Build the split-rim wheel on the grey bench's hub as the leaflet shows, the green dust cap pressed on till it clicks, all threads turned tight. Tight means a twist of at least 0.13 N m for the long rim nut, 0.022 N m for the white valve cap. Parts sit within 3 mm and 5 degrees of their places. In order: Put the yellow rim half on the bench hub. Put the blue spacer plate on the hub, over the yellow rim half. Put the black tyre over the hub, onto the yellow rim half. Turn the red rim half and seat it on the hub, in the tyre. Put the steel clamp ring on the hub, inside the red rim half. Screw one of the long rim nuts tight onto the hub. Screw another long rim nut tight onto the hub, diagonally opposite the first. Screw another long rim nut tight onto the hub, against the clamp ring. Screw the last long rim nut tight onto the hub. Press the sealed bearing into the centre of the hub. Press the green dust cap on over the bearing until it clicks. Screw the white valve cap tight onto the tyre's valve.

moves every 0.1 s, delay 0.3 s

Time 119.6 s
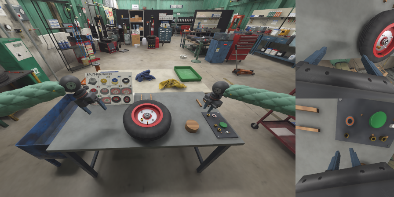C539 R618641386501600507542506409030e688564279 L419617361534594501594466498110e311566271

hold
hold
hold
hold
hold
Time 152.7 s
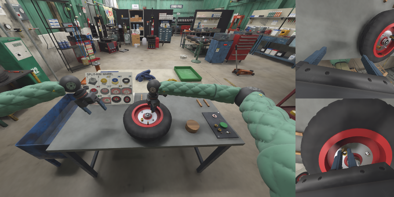C539 R510638381500600500531500405016e631579347 L420617360534594501594466498110e312566270

R501498500500558499500
R501498500500559500500
R501498500501560500500
R501498500501561500500
R501498500501561500500e496512499
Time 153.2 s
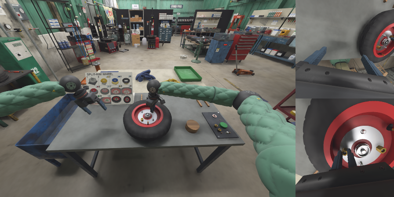C539 R510638381500600499436499423016e631584346 L420617360534594501594466498110e312566270

R501498500500560500500
R501498500500560500500
R501498500500550500500
R501498500500528500500
R501498499
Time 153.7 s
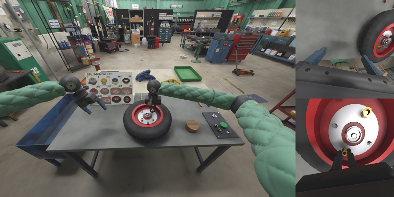C539 R510638381500600500402500518016e630590344 L420617360534594501594466498110e312566270

hold
hold
R501498499500501500510
R501498499500501500509
hold
hold
